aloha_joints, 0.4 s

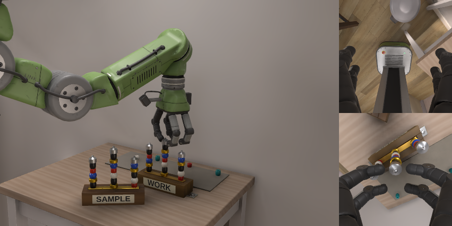R joints 61 -13 66 61 117 151 38, 279 -561 942, 0 0 -100, 95 31 0, 30, tips 18 -22 130, 18 23 130, -18 22 131, -18 -21 130. L joints -29 -12 82 43 119 149 -122, 459 -10 987, 0 0 -100, 0 -100 0, 126, tips 18 74 147, 18 -74 147, -18 -74 147, -18 74 147. Torso joints 753. Base. Camera -658 -377 1253, 96 -18 -23, -18 -98 3
[-0.500, -0.207, 1.435, 0.747, 2.075, 2.602, -2.137, 1.00, 0.018, 0.074, 0.147, 0.018, -0.074, 0.147, -0.018, -0.074, 0.147, -0.018, 0.074, 0.147, 1.073, -0.219, 1.145, 1.066, 2.041, 2.643, 0.657, 0.23, 0.018, -0.022, 0.130, 0.018, 0.023, 0.130, -0.018, 0.022, 0.131, -0.018, -0.021, 0.130, 0.753, 0.000, 0.000, 0.000]

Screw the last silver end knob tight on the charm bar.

[-0.499, -0.209, 1.436, 0.748, 2.076, 2.603, -2.138, 1.00, 0.018, 0.074, 0.147, 0.018, -0.074, 0.147, -0.018, -0.074, 0.147, -0.018, 0.074, 0.147, 1.069, -0.268, 1.300, 1.024, 1.955, 2.734, 0.579, 0.35, 0.018, -0.030, 0.131, 0.018, 0.031, 0.130, -0.018, 0.031, 0.131, -0.018, -0.030, 0.130, 0.753, 0.000, 0.000, 0.000]
